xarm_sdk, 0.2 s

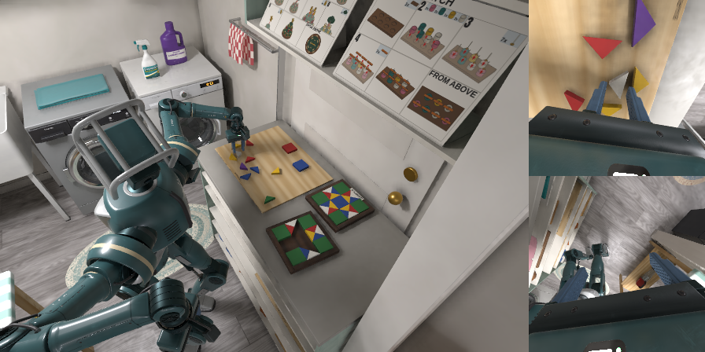R 307 -370 314, 0 0 -100, 0 -100 0, 110. L 169 599 48, -1 -1 -100, -84 -54 1, 36. Base. Camera 527 -572 1099, -13 69 -72, 98 19 0
right.set_servo_cartesian([307.0, -369.6, 313.5, 179.9, 0.0, 0.0])
right.set_gripper_position(850)
left.set_servo_cartesian([169.4, 598.9, 47.7, 179.5, -0.1, -57.1])
left.set_gripper_position(276)
base.move(0.0, 0.0, 0.0)

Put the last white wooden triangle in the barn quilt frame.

right.set_servo_cartesian([307.1, -369.5, 313.5, 179.9, 0.0, 0.0])
left.set_servo_cartesian([170.4, 599.1, 40.7, 179.5, -0.1, -57.1])
base.move(-0.1, 0.1, 0.0)
